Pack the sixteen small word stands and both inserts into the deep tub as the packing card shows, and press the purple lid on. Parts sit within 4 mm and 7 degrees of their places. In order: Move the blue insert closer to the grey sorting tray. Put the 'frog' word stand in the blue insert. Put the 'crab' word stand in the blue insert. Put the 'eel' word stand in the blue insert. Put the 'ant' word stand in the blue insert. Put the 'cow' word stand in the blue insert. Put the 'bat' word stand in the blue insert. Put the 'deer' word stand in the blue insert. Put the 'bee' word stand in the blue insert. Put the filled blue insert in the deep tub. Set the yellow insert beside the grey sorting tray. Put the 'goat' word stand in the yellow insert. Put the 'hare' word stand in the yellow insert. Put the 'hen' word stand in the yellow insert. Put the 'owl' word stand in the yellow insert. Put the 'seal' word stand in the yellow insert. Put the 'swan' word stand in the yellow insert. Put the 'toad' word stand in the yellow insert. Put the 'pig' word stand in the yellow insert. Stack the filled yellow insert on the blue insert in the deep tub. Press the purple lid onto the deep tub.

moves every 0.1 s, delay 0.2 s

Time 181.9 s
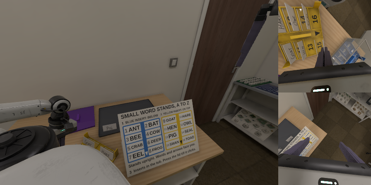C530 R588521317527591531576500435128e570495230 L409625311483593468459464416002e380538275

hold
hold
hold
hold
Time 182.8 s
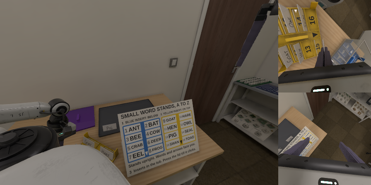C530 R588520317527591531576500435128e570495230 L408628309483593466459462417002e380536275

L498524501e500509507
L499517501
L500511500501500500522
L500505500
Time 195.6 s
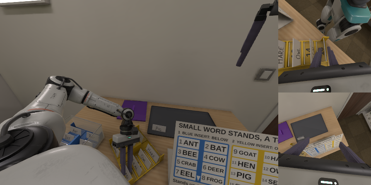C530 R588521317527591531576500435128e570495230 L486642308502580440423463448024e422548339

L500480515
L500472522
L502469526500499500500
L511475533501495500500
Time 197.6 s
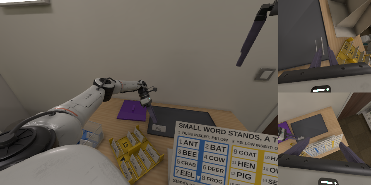C530 R588521317527591531576500435128e570495230 L529630377541580456477462410024e462553347

hold
L500500500
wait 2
L503507498
L507515496501500501500
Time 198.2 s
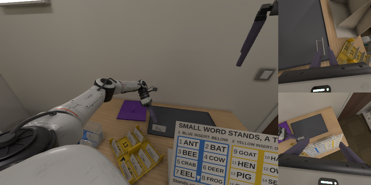C530 R588521317527591531576500435128e570495230 L529630377541580456477462410024e462553346

L510521492
L512524490
L510520491e508507498
L506513494e505502499
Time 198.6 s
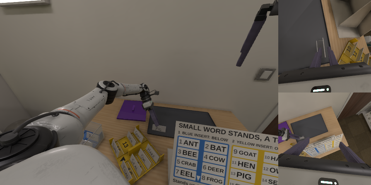C530 R588521317527591531576500435128e570495230 L533638374540581457478463410024e465557346

hold
L500501499
L500500500
L500500500500500500476
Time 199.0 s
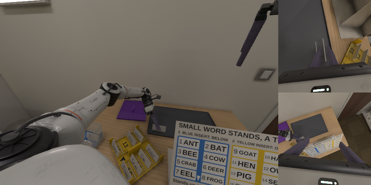C530 R588520317527591531576500435128e570495230 L534642372540581457478463410024e467558345

hold
hold
hold
hold
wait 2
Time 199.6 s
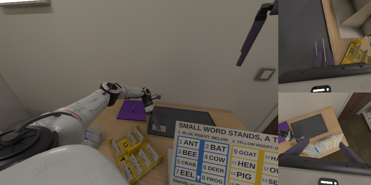C530 R588520317527591531576500435128e570495230 L534642372540581457478463410003e467558345

hold
L500488501
L500475500
L498466499500501500500
L493463496500503500500
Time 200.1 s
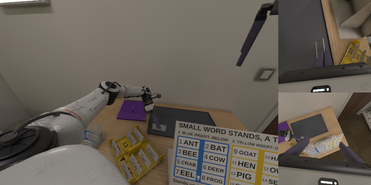C530 R588520317527591531576500435128e570495230 L534636372540581457478463410002e464554346

L479470490501508501500
L464482482501513501500
L455492478501516501500
L451499476501518501500
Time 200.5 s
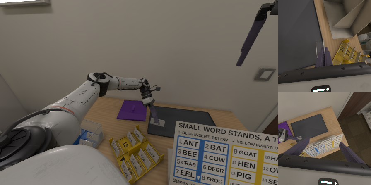C530 R588520317527591531576500435128e570495230 L526624368535582455468465412002e452546347

L451502476500519501500
L451502476499519501500e473496495
L451502476498519501500e475497494
L450503476498519501500e473500492
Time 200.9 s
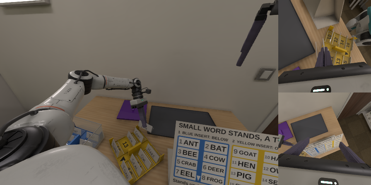C530 R588521317527591531576500435128e570495229 L504624357520583448445466424002e437544345

L451503477498518500500e474501491
L455502479497517500500
L466501483497513500500
L479501489498508501500
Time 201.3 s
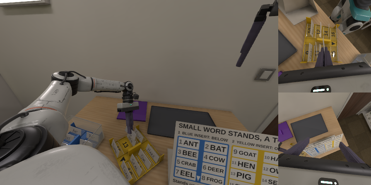C530 R588521317527591531576500435128e571495229 L485625348508582443429465439002e428544341

L490500495499504501500
hold
hold
hold
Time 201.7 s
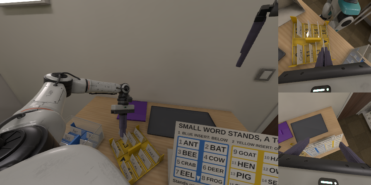C530 R588521317527591531576500435128e571495229 L477625344501581441423463448002e423544339

hold
hold
L501501500
hold
L500500501
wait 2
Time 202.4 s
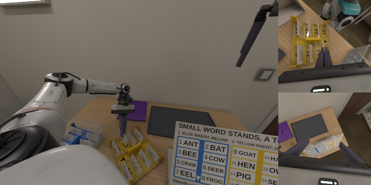C530 R588521317527591531576500435128e571495229 L477626344501581441423463448002e423544339

L500506499
L499512498499501499500
L499519499
L500525500500500500500
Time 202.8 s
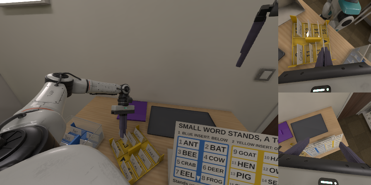C530 R588521317527591531576500435128e571495229 L477628344501580440422463449002e424545340

L500527500
L500524500
L500518500
L500511500501500500522
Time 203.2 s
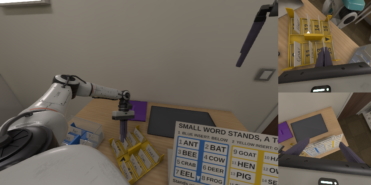C530 R588521317527591531576500435128e571495229 L477638344501580440422462449002e427547341

L500505501
hold
hold
hold
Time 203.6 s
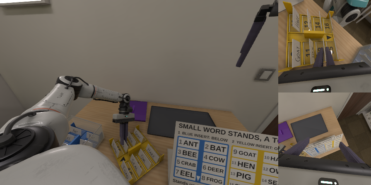C530 R588521317527591531576500435128e571495229 L477642344501580441422463449021e429549342

hold
L500489507
L500478515
L501471521500499500500e503491502
L501470521500498502500e504489502
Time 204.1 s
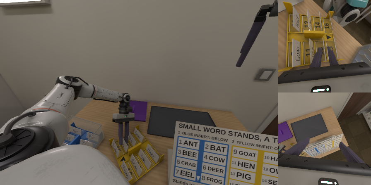C530 R588521317527591531576500435128e571495229 L477640345501580440422463449024e429548342

L505476513503492507500
L508485503507485513500
L511493495510480518500
L513499489511476519500
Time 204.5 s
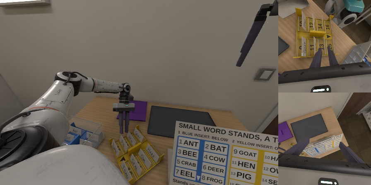C530 R588521317527591531576500435128e570495230 L478628353501582442428461443024e429544342

L514502486512473519500
L514503485513472518500
L514503485513472516500
L514503485514471515500
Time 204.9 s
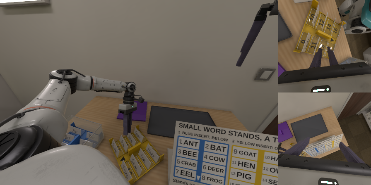C530 R588520317527591531576500435128e570495230 L483627349494590456465457417024e427542341

L513503485514470514500e509493503
L514502486514470512500
L513501486515471511500
L512502487514474509500
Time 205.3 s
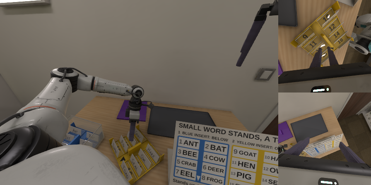C530 R588521317527591531576500435128e571495229 L490628341487596474520476405024e431539343

L509501491510480506500
L505501494506487504500
L502501497503494502500
L501500499501498500500
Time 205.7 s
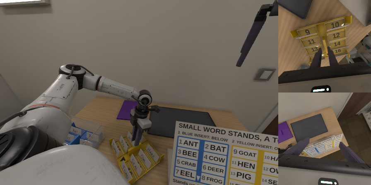C530 R588521317527591531576500435128e570495230 L495629337482597486553498415024e437538344

hold
hold
L499507499
L497514498
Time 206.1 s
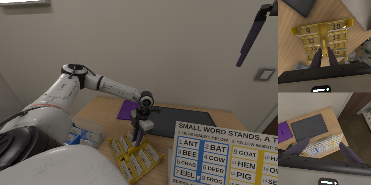C530 R588521317527591531576500435128e571495230 L495629336482597487556500417024e437538344

L495521497
L495524496500501500500
L496520497e502511501
L498513498
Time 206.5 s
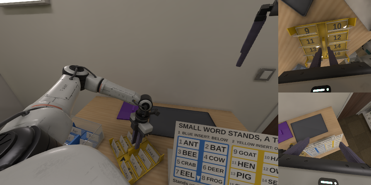C530 R588521317527591531576500435128e571495229 L494636335481597487556500417024e438540345

L498506499
hold
hold
L501500500500500500476
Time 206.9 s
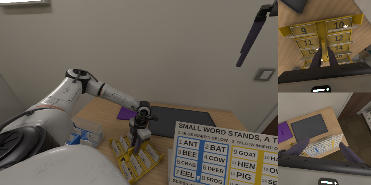C530 R588521317527591531576500435128e571495229 L493641334481597487555500417024e438543345

hold
L500500500
hold
hold
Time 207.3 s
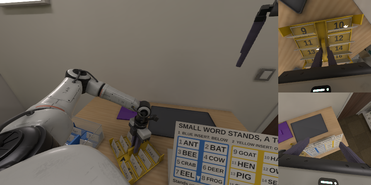C530 R588521317527591531576500435128e571495229 L493641335481597487555500417012e438543345

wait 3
L500492500
L500482500
L501468500
L501456500
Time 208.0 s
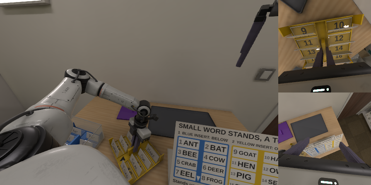C530 R588521317527591531576500435128e571495229 L493639334481597487555500417012e438542345

L499450500
L497451500500499500500
L488456499500496500500
L477462498500494500500
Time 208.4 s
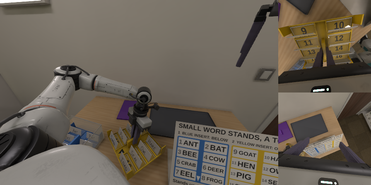C530 R588521317527591531576500435128e571495229 L492618334482598488556500417012e431538342

L465471498500491500500
L457479498500489500500
L453486497500488501500
L452492496500487501500e459526466
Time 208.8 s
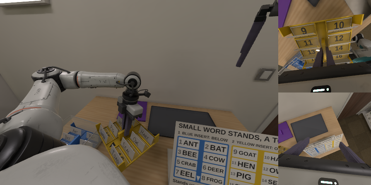C530 R588521317527591531576500435128e571495229 L481605334484598486564499423012e419539337

L451496497500486500500e462529462
L451498497499487500500e465525459
L450499496499487501500e469513457
L450500496499487502500e472501456
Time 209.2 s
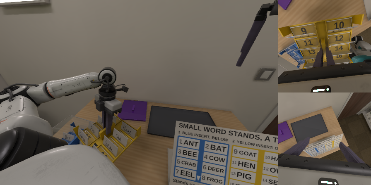C530 R588520317527591531576500435128e570495230 L457602332489598483580499440012e396552317

L450499497500487502500e474492454
L451499498500487501500e478483455
L456499498499489501500e482478459
L464499499499491501500e488478468
